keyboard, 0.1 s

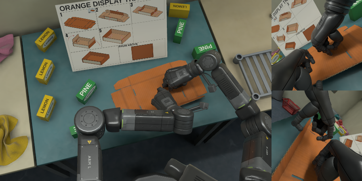R 152 1146 459, -19 98 -3, -94 -19 -27, 0, tips 21 44 80, 17 48 124, 6 44 75, -10 41 66, -23 39 60. L 121 1121 384, -4 99 11, 43 12 -90, 32, tips 15 -14 107, 16 -79 109, 6 -44 74, -10 -40 66, -21 -39 60. Base. Camera 1939, 1 93 37, 100 -1 0

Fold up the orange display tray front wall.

R> w1 L> a6 f3 w9 i1 q2 x5
